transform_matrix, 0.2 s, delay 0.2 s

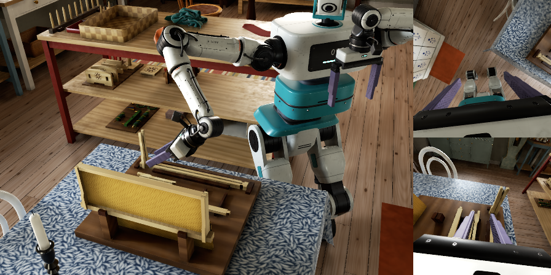R 163 -653 111, -50 -60 -63, -77 64 0, 46. L 303 -36 284, 0 0 -100, 0 -100 0, 128. Base. Camera 1254 -806 909, -80 24 -55, 31 95 -3
right matrix: -0.397 -0.772 -0.496 0.163 -0.488 0.635 -0.599 -0.653 0.778 0.004 -0.629 0.111; gripper: 0.046
left matrix: 1.000 0.000 0.001 0.303 0.000 -1.000 0.000 -0.036 0.001 0.000 -1.000 0.284; gripper: 0.128
base: 0.000 0.000 0.000

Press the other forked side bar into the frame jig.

right matrix: -0.404 -0.772 -0.490 0.188 -0.494 0.635 -0.593 -0.660 0.770 0.002 -0.638 0.074
left matrix: 1.000 0.000 0.000 0.303 0.000 -1.000 0.000 -0.036 0.000 0.000 -1.000 0.284
